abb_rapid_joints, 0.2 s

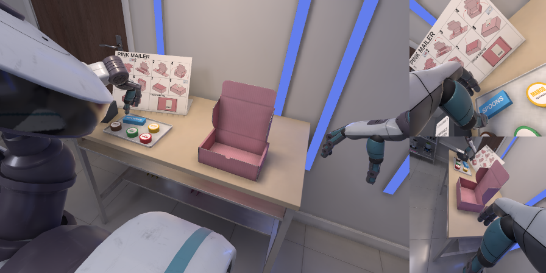R joints 81 71 -28 100 103 -83 -35, 676 -442 1007, -1 1 -100, 52 85 0, 110, tips 21 -8 153, 30 123 154, 6 123 155. L joints 100 60 -64 97 45 -78 42, 834 446 896, -3 21 -98, -98 -19 -1, 58, tips 21 -19 154, 30 -97 155, 6 -98 155. Torso joints 352. Base. Camera 43 -249 1445, 76 30 -58, 39 -92 4
T_ROB_R: MoveAbsJ [81.0,70.7,-28.4,99.5,102.7,-83.1,-35.2], vmax, fine, tool0;
T_ROB_R: g_MoveTo 110.4;
T_ROB_R: Set_thumb [21.3,-7.7,153.1];
T_ROB_R: Set_index [30.0,123.1,154.4];
T_ROB_R: Set_middle [6.0,123.1,154.7];
T_ROB_L: MoveAbsJ [100.1,60.2,-64.1,97.0,45.3,-77.6,42.0], vmax, fine, tool0;
T_ROB_L: g_MoveTo 57.7;
T_ROB_L: Set_thumb [21.1,-19.3,153.6];
T_ROB_L: Set_index [30.3,-97.2,154.8];
T_ROB_L: Set_middle [6.0,-97.6,154.6];
Set_torso [351.9];
Set_base [0.0,0.0,0.0];

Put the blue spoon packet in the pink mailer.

T_ROB_R: MoveAbsJ [81.0,70.6,-28.5,99.4,102.6,-83.1,-35.2], vmax, fine, tool0;
T_ROB_R: g_MoveTo 109.7;
T_ROB_R: Set_thumb [21.1,-7.6,153.2];
T_ROB_R: Set_index [30.0,122.3,154.6];
T_ROB_R: Set_middle [6.0,122.5,154.7];
T_ROB_L: MoveAbsJ [99.2,59.9,-66.0,96.0,44.3,-75.1,43.2], vmax, fine, tool0;
T_ROB_L: g_MoveTo 55.0;
T_ROB_L: Set_thumb [21.1,-20.3,153.6];
T_ROB_L: Set_index [30.3,-95.2,154.8];
T_ROB_L: Set_middle [6.0,-95.6,154.6];
Set_base [0.1,0.0,0.0];
